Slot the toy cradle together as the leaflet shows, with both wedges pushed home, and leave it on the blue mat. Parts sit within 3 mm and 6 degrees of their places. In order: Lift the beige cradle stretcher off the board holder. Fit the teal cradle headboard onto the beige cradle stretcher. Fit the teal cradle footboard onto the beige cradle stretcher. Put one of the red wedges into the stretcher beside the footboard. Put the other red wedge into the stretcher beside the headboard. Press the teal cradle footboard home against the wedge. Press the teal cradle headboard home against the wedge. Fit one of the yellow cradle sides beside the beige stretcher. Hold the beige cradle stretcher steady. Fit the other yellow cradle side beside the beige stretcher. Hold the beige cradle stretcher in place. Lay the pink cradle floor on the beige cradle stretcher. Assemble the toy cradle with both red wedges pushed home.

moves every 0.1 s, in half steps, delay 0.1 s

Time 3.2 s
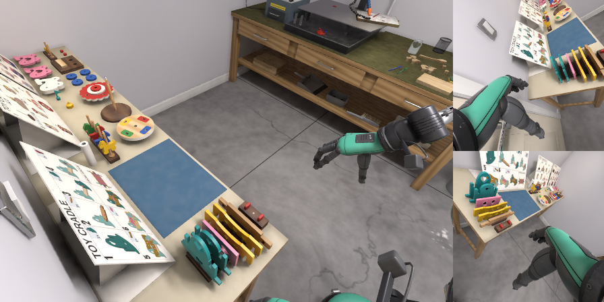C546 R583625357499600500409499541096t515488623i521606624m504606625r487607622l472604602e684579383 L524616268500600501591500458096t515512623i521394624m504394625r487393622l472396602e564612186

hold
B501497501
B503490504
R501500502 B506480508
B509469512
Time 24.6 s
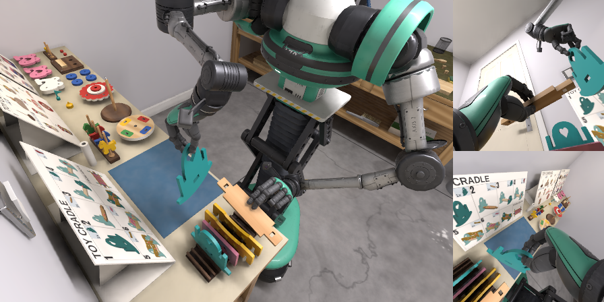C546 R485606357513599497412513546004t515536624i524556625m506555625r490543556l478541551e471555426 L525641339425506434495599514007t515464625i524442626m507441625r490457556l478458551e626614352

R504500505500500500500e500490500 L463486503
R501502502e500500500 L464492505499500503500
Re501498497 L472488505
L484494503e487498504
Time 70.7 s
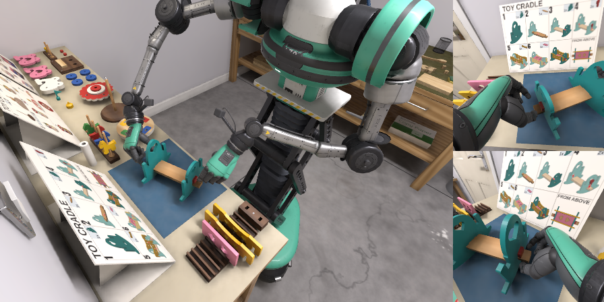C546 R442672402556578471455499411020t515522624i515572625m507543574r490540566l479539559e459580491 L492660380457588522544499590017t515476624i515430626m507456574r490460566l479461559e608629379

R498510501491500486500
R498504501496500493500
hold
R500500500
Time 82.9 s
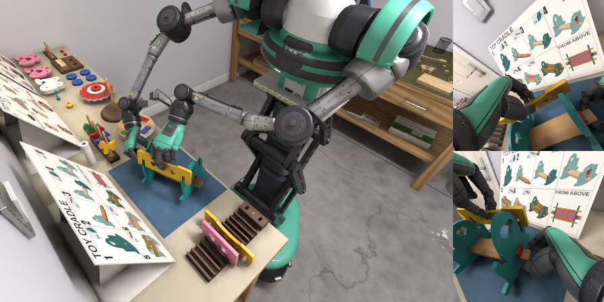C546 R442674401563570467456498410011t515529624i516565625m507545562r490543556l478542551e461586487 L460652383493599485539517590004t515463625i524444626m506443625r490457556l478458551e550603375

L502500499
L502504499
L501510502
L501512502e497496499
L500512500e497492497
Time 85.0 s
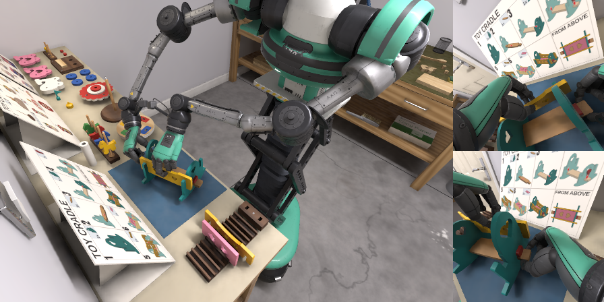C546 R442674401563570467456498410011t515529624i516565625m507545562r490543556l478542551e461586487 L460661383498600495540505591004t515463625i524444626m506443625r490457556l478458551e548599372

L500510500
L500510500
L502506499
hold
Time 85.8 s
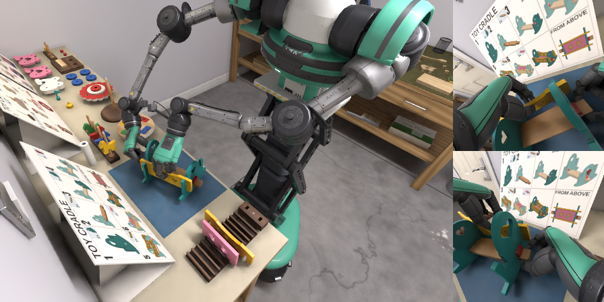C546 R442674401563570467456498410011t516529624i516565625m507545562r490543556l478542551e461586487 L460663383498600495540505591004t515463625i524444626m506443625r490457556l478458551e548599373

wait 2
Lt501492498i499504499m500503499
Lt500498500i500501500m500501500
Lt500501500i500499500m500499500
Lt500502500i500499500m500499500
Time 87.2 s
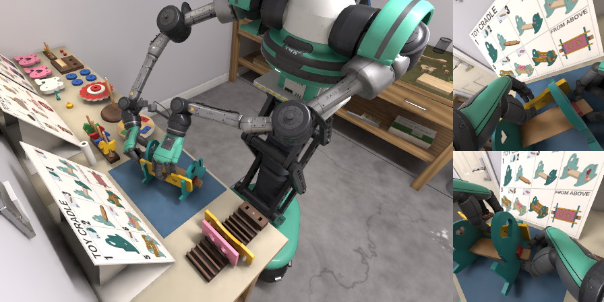C546 R442674401563570467456498410011t516529624i516565625m507545562r490543556l478542551e461586487 L460663383498600495540505591017t515469625i523437626m507437625r490460562l478460556e548600373

Lr500500502
Lr500500502
Lr500500502l500500501
L502496499r500500502
L502488499r500500502
L501478497
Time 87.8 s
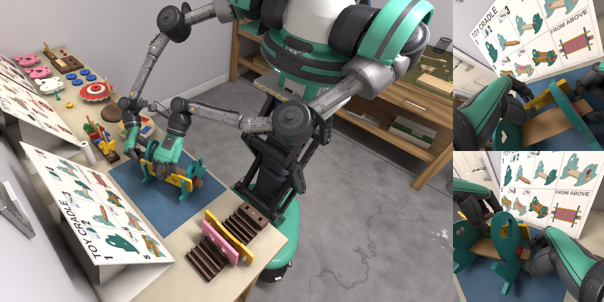C546 R442674401563570467456498410011t516529624i516565625m507545562r490543556l478542551e461586487 L460663383498600495540505591017t515469625i523437626m507437625r490460565l479461560e548600373

L506460492500502500500
L516448483498506501500
L529442466496510501500e526484429
L546446452495514504500e540482412
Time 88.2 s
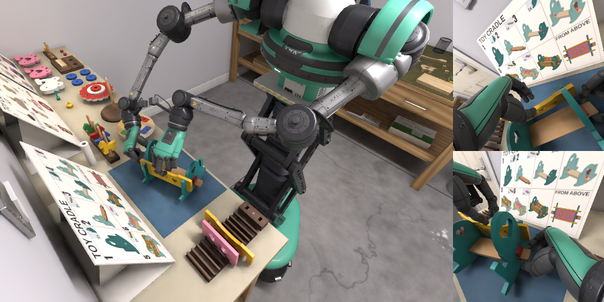C546 R442674402563570467456498410011t516529624i516565625m507545562r490543556l478542551e461586487 L462654381497600494543506590017t515469625i523437626m507437625r490460566l479461560e550599368

L561460439495516504500e559488406
L572480436495516504500e574496410
L580498435494516502500
L587508435494514502500
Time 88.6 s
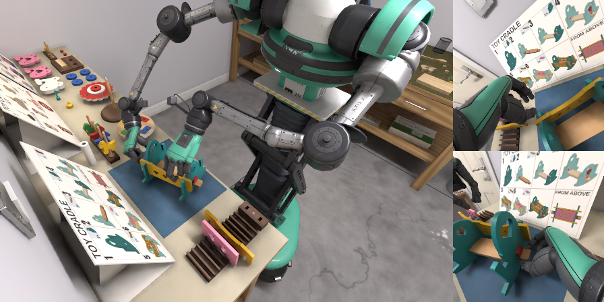C546 R442674401563570467456498410011t516529624i516565625m507545562r490543556l478542551e461586487 L474647369493599491552511585017t515469625i523437626m507437625r490460566l479461560e561596350

L589512437494514502500
L587516437495514504500e602486439
L585520436495514504500e603478447
Rt501510498 L580526435495514504500e605478459
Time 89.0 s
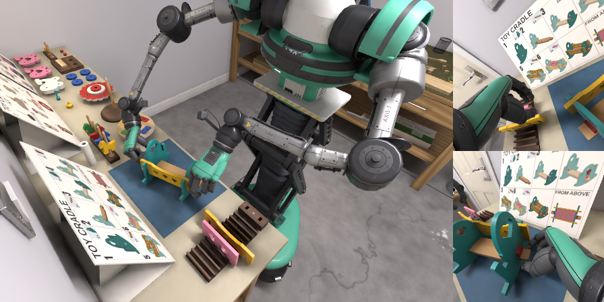C546 R442674401563570467456498410011t516529624i516565625m507545562r490543556l478542551e461586487 L492650356490599487560516578017t515469625i523437626m507437625r490460566l479461560e581595336

L577536436495514504500e604480470
L571546440495516504500e595482481
L561550445495514504500e578486488
L547548456496512501500
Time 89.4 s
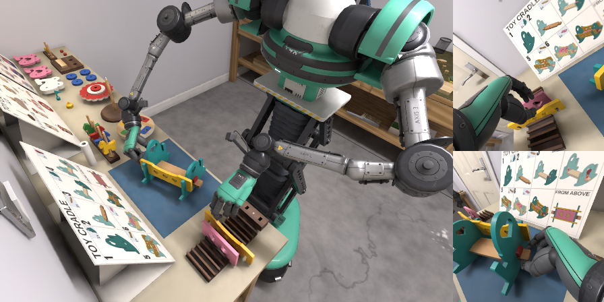C546 R442674401563570467456498410011t516529624i516565625m507545562r490543556l478542551e461586487 L507658343486598485567521571018t515469625i523437626m507437625r490460566l479461560e602591330

L528542470498506501500
L512532484
L505524494500502500500
L499514498
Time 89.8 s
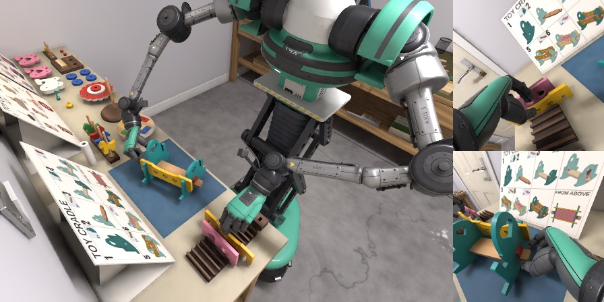C546 R442673401563570467456498410011t516529624i516565625m507545562r490543556l478542551e461586487 L513666337484598484570522568018t515469625i523437626m507437625r490460566l479461560e610590329

hold
hold
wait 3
L499502498501498502500
L499506498499498503500
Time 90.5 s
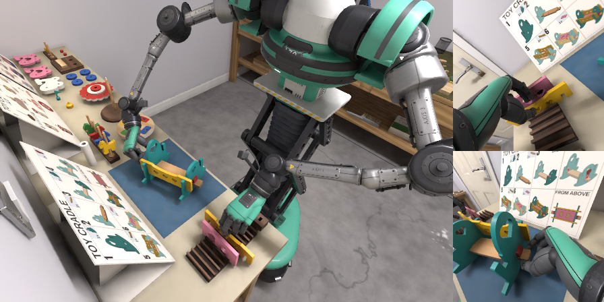C546 R442674401563570467456498410011t516529624i516565625m507545562r490543556l478542551e461586487 L512667337484597484571522567017t515469625i523437626m507437625r490460566l479461560e610591330

L499514496
L499518496499500503500
L499522496
L499520498
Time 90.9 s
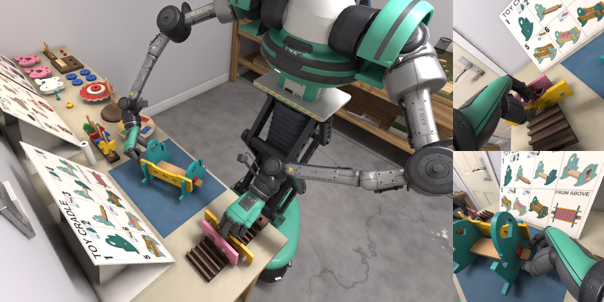C546 R442674401563570467456498410011t516529624i516565625m507545562r490543556l478542551e461586487 L512670336483597483570524568017t515469625i523437626m507437625r490460566l479461560e610592330

L498516501
L500510500t500496500i500504500m500502501
L500504500503500497500t500494500i500506500m500505501
L500500500506500494500t500494500i500507500m500505500
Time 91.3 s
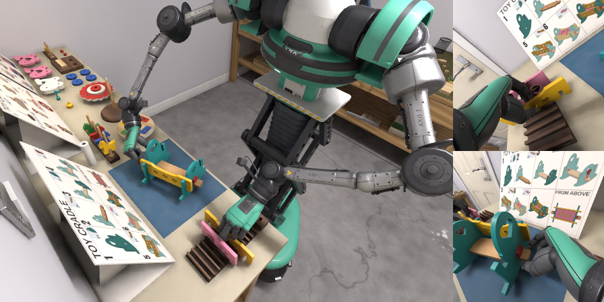C546 R442674401563570467456498410011t516529624i516565625m507545562r490543556l478542551e461586487 L512673336483597484570524568014t515468625i523439626m507438626r490460566l479461560e609594331

L499498498506500494500t500494499i500507499m500507499
L500500500506500494500i500504499m500506499
L500500500506500494500t500497499m499501499
L500500500506500492500t501493497i499505498m499502498r500500499l500500499
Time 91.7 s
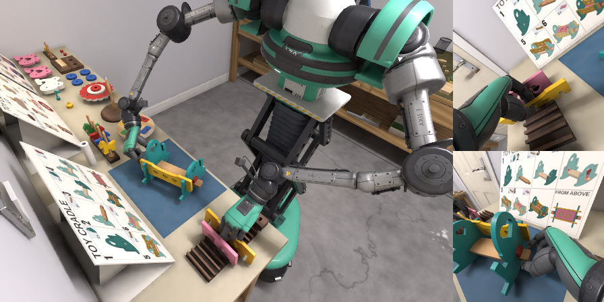C546 R442674401563570467456498410011t516529624i516565625m507545562r490543556l478542551e461586487 L512673336487598488571518569006t515464625i524443626m507443626r490460566l479461560e608593331

L500500500505500494500t501488496i499507497m499504497r500500497l501500497
Lt501488496i498508497m500506497
Lr500500497l501500497
Lm500505498r500500497
Lr500500497l500500498
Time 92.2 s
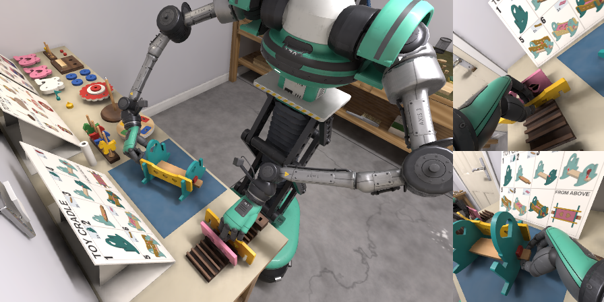C546 R442674401563570467456498410011t516529624i516565625m507545562r490543556l478542551e461586487 L512673336490599491571514569005t515463624i524444626m507443625r490460563l479461557e608592330

Lr500500497l500500498
hold
L503496501r500499497l500499498e497492497
L503488501
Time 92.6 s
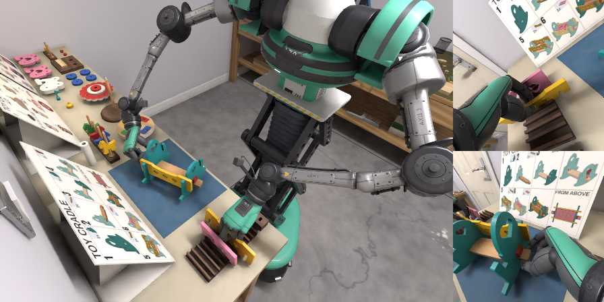C546 R442674401563570467456498410011t516529624i516565625m507545562r490543556l478542551e461586487 L512673336490599491571514569005t515463624i524444626m507443625r490460559l479461554e608592330

L501474502
L501454504r500499499l500499498
L500438513502498499500
L500424525504494499500
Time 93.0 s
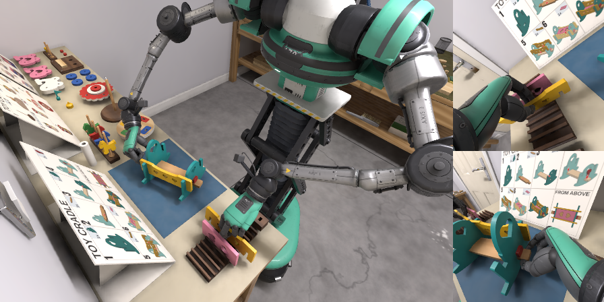C546 R442674401563570467456498410011t516529624i516565625m507545562r490543556l478542551e461586487 L512669337490599491571514569004t515463624i524444626m507443625r490459557l478459552e608590329

L498418540506492500500i499507498r499499499e493480492
L495422558508490500500e479486494
L490432576510486499500e458498499
L485444593511484496500
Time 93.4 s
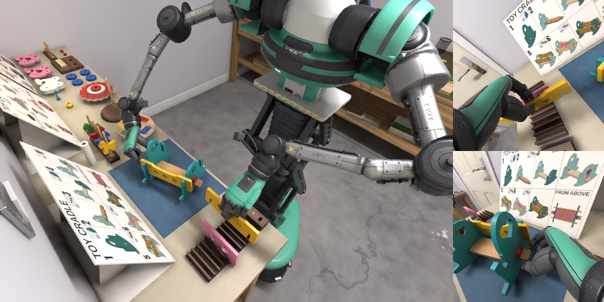C546 R442673401563570467456498410011t516529624i516565625m507545562r490543556l478542551e461586487 L512653345490599494567511573004t515463624i524444626m507443625r490458556l478459551e608586327

L479456601511484496500
L471464603512484498500
L462474600512484498500
L450484595510486497500e399530546
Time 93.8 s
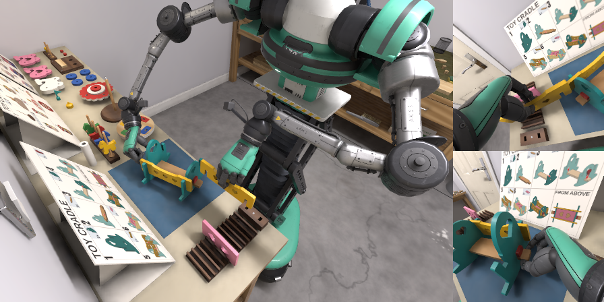C546 R442674401563570467456498410011t516529624i516565625m507545562r490543556l478542551e461586487 L507643364492600501559504581004t515463624i524444626m507443625r490458556l478459551e594591330

L438492591508488498500e396524556
L429496589508490500500e401522565
L426500586508490500500e409520572
L427500581508490500500e415514577
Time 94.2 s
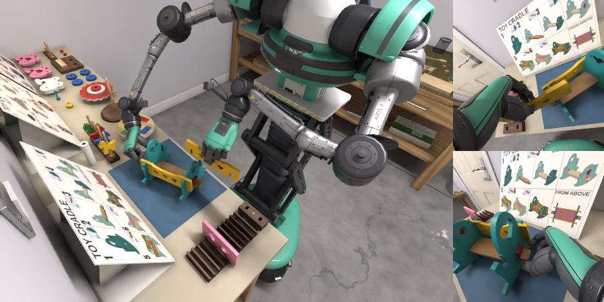C546 R442674401563570467456498410011t516529624i516565625m507545562r490543556l478542551e461586487 L495641383492599507551498586004t515463624i524444626m507443625r490458556l478459551e573596341

L428502573506490500500e426506573
L434506556506492500500e441502565
L440510537e454492548
L452512519e465482528
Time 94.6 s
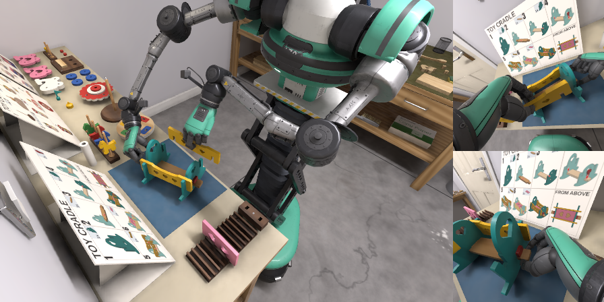C546 R442674402563570467456498410011t516529624i516565625m507545562r490543556l478542551e461586487 L480642398493599511545493589004t515463624i524444626m507443625r490458556l478459551e557598356

L466510506e474478512
L481506500e487486504
L491502499
hold
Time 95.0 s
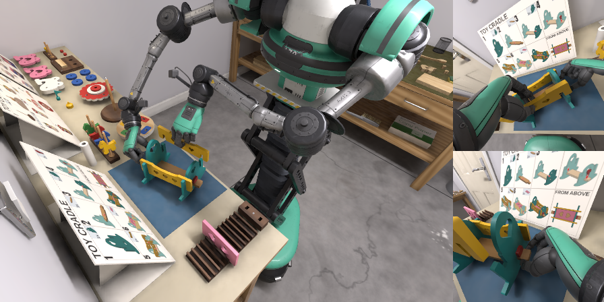C546 R442674401563570467456498410011t516529624i516565625m507545562r490543556l478542551e461586487 L473644401493599512545493589004t515463624i524444626m507443625r490458556l478459551e551595360

hold
hold
L500500500
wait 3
L499508498501494502500
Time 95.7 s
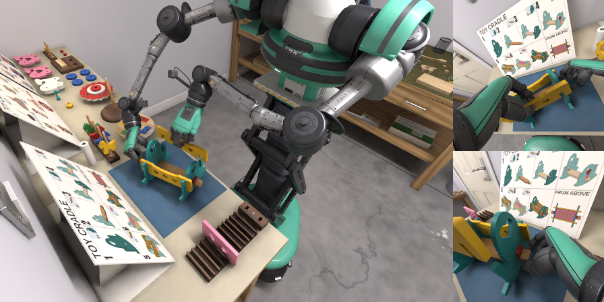C546 R442674401563570467456498410011t516529624i516565625m507545562r490543556l478542551e461586487 L472644401492599512545493589004t515463624i524444626m507443625r490458556l478459551e551595360

L499516498502488506500
L499516498
L498508501501496502500
L496504501
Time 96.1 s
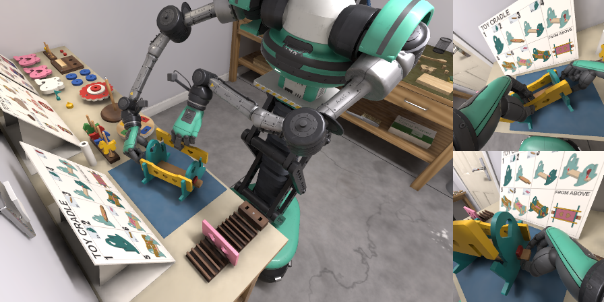C546 R442674401563570467456498410011t516529624i516565625m507545562r490543556l478542551e461586487 L472647401489599512540493591004t515463624i524444626m507443625r490458556l478459551e552596361

L493506504499500498500
L490512503498500492500
L489516504496500487500t503488496i498508497r500499499l500499500
L490512503496500489500
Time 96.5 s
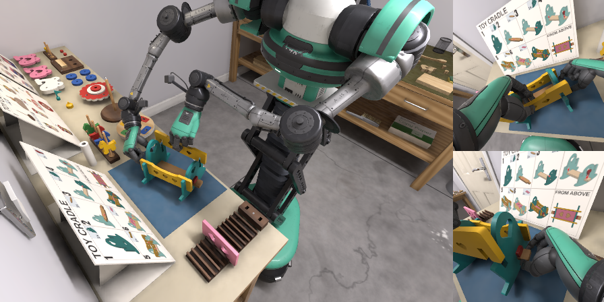C546 R442673401563570467456498410011t516529624i516565625m507545562r490543556l478542551e461586487 L470649401493599511539492592004t515463624i524444626m507443625r490458556l478459551e550596363

L493506504498500492500
L495504504499500496500
L495504504497500497500
L500506500496500495500
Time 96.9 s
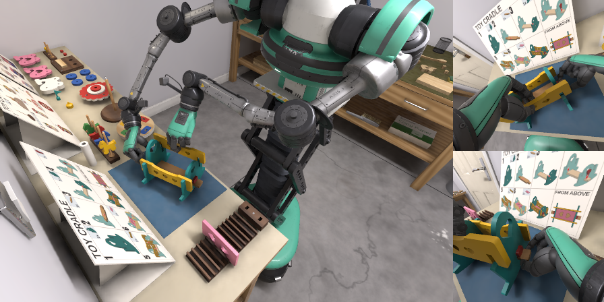C546 R442674401563570467456498410011t516529624i516565625m507545562r490543556l478542551e461586487 L469651402498600510539492592004t515463624i524444626m507443625r490457556l478458551e548596367

L504504501
L504504499499500496500
hold
hold
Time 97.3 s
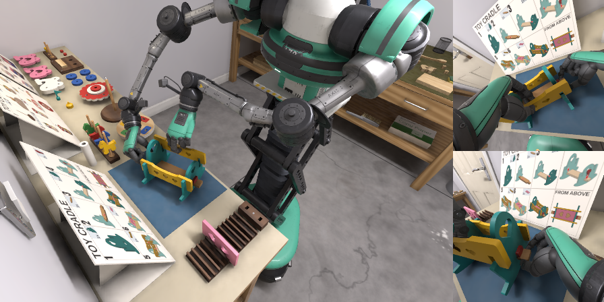C546 R442674401563570467456498410011t516529624i516565625m507545562r490543556l478542551e461586487 L469652402501600508539492592004t515463624i524444626m507443625r490457556l478458551e547596369

hold
L500500500
L500506500
L500510500
L502512499
L502512499
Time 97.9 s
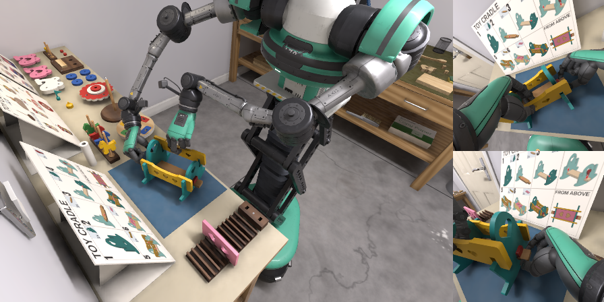C546 R442674401563570467456498410011t516529624i516565625m507545562r490543556l478542551e461586487 L469653402502600508539492592004t515463624i524444626m507443625r490457556l478458551e547596369

L502512499
L500510500
L500508500
L499506498
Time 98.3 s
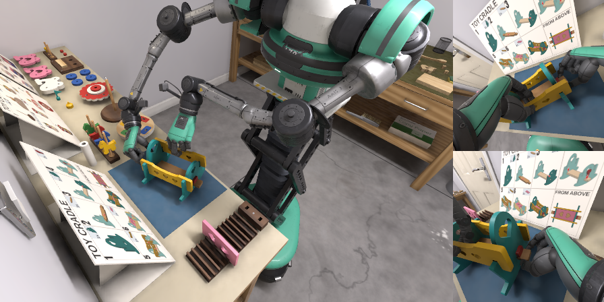C546 R442674401563570467456498410011t516529624i516565625m507545562r490543556l478542551e461586487 L470656402502600508539492592004t515463624i524444626m507443625r490457556l478458551e547597370

L499504496
L498502494
L499504498493500504500
L501506504484500509500
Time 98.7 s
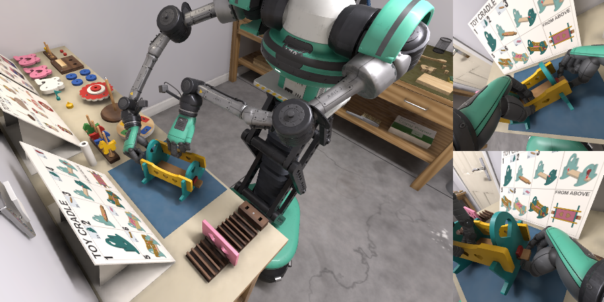C546 R442673402563570467456498410011t516529624i516565625m507545562r490543556l478542551e461586487 L469657401502600508539492592004t515463624i524444626m507443625r490457556l478458551e547597370

L502508508482500510500
L502510506487500506500t501489496e503514516
L501512504e506516513
L503512501498500501500
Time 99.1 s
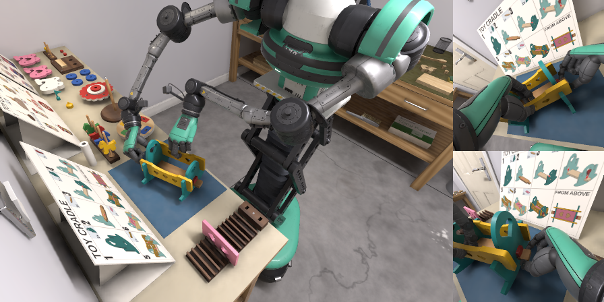C546 R442673402563570467456498410011t516529624i516565625m507545562r490543556l478542551e461586487 L469658402496600498539503592004t515463624i524444626m507443625r490457556l478458551e547598373

L502510499
L500512500
L500512500
L500510500
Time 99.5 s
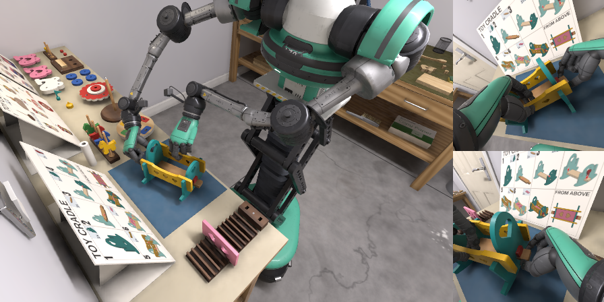C546 R442673401563570467456498410011t516529624i516565625m507545562r490543556l478542551e461586487 L469661402496600497539504592004t515463624i524445626m507443625r490457556l478458551e548600374

L500510500e506510506
L500508500
hold
hold
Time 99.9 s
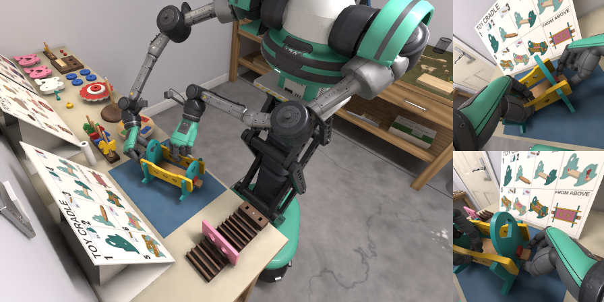C546 R442674401563570467456498410011t516529624i516565625m507545562r490543556l478542551e461586487 L469663402496600497539504592004t515463624i524445626m507443625r490457556l478458551e549602375

L502500499
L500496500
L500494500499500498500
L500492500
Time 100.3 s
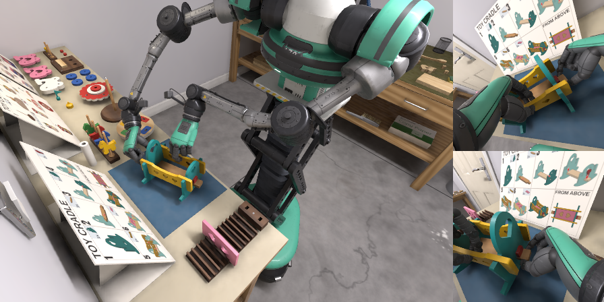C546 R442674401563570467456498410011t516529624i516565625m507545562r490543556l478542551e461586487 L469663402496600497539504592004t515463624i524445626m507443625r490457556l478458551e549602375

Lt503488496
L500500500
L500504500
L500506500
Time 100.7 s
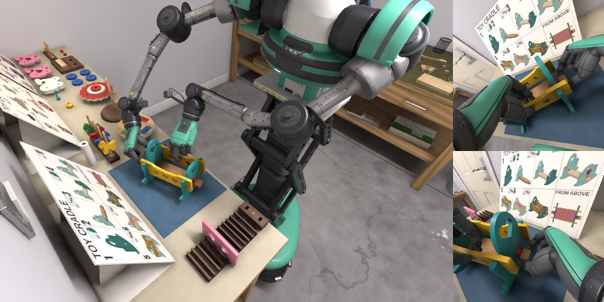C546 R442674401563570467456498410011t516529624i516565625m507545562r490543556l478542551e461586487 L469663402497600497539504592004t515463624i524445626m507443625r490457556l478458551e548601375

L500506500
hold
hold
Lt502491498i499506498m500503499
Lt501497499i500502499m500501499
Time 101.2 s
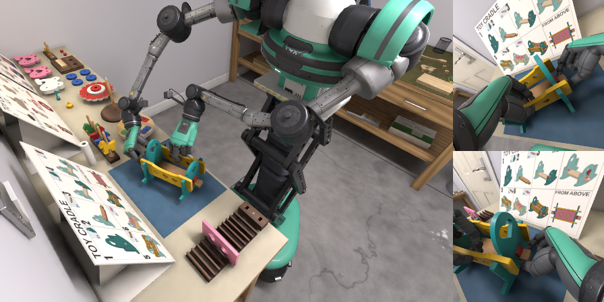C546 R442673402563570467456498410011t516529624i516565625m507545562r490543556l478542551e461586487 L469663402497600497539504592005t515464624i524445626m507443625r490457556l478458551e548602376

Lt500501500i500499500m500499500
Li500498500
Lt500501500i500498500m500498500
Lt500502500i500498500m500497500
Lt500504500i500496500m500496500
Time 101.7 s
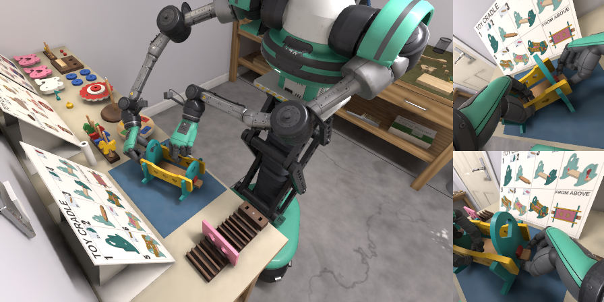C546 R442674401563570467456498410011t516529624i516565625m507545562r490543556l478542551e461586487 L469664402497600497539504592009t515466624i524442626m507441625r490457556l478458551e549602376

Li500495500r500501501l500501501
Lt500502500r500501502l501502504
Lr500500505
Lr500501504l501502505
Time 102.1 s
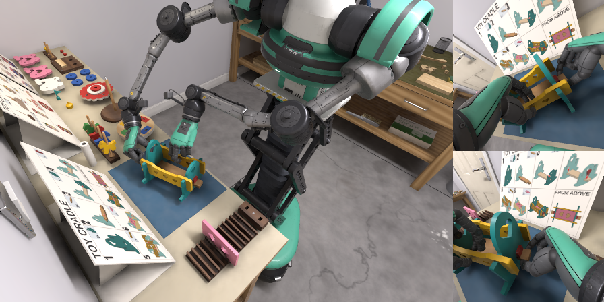C546 R442674401563570467456498410011t516529624i516565625m507545562r490543556l478542551e461586487 L469664402497600497539504592016t515469624i524437626m507438625r490458557l478459553e549602376

L500492500r500501506l500500503
L502484499l500500503
L506470498r500501504
L512460498r500500502
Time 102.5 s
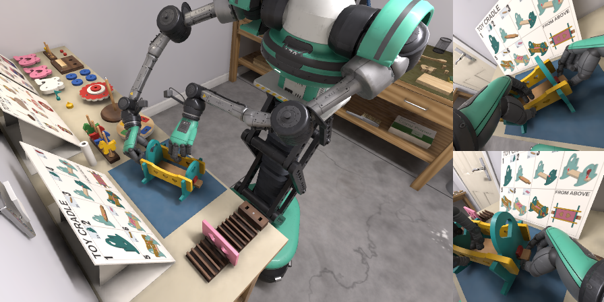C546 R442674401563570467456498410011t516529624i516565625m507545562r490543556l478542551e461586487 L469662402497600497539504592017t515469624i524437626m507438625r490459564l478460558e548601375

L518454497l501500501
L524456495r500500501
L525466494
L522476495l500501501
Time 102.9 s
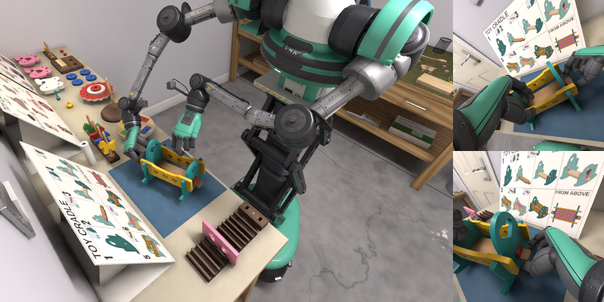C546 R442674401563570467456498410011t516529624i516565625m507545562r490543556l478542551e461586487 L473653401497600497539504592017t515469624i524437626m507438625r490460566l479460559e550600370

L512488498
hold
hold
hold
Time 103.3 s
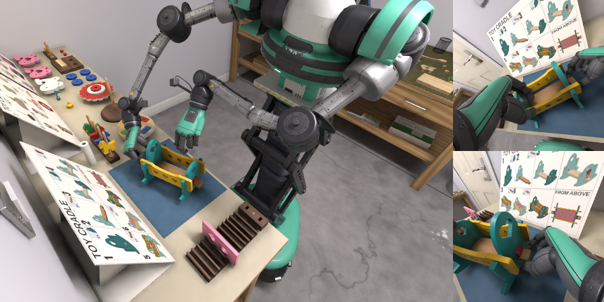C546 R442674401563570467456498410011t516529624i516565625m507545562r490543556l478542551e461586487 L475650401497600497539504592017t515469624i524437626m507438625r490460566l478461560e551600368

Lt500501500i499498500
Lt500510502i499487502m499506496
Lt500525502i498473502m498518476
Lt500534500i495468500m499519460
Lt500531497i495473497m500508462
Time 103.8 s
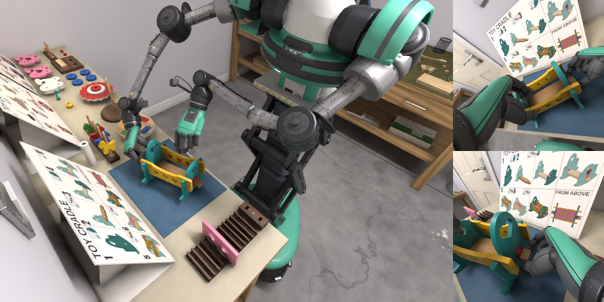C546 R442674401563570467456498410011t516529624i516565625m507545562r490543556l478542551e461586487 L475651401497600497539504592030t515480626i523423628m506448616r490460566l478461560e551600368

Lt501520496i494484496m501502478
Rt500511497
Lt500503499m501500495
hold
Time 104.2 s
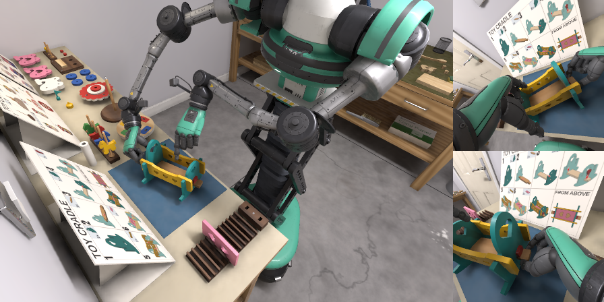C546 R442674401563570467456498410011t516529624i516565625m507545562r490543556l478542551e461586487 L475651401497600497539504592070t515511623i516395624m506458578r490460566l478461560e551600368

L502500499t500493502i500502501m500499498
L505498496497504499500t500487502i500508502
L511496495493508498500t500485501i500511501
L520490490489516497500t500489500i500512501
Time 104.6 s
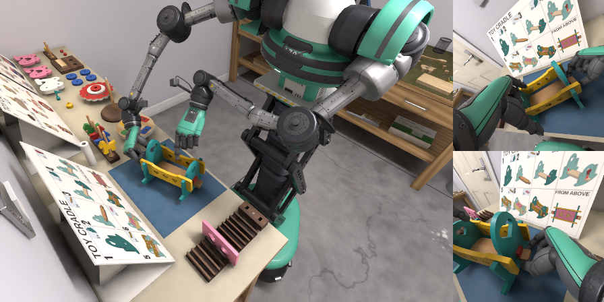C546 R442674401563570467456498410011t515529624i516565625m507545562r490543556l478542551e461586487 L476650401497600496540504592063t515505625i516398625m506457575r490460566l478461560e551600368

L529488485484524497500t500492500i500511500
L536486480480528496500t500489500i500512500
L540486479478530496500t500489500i500511500
L541486477477532495500t500491500i500511500
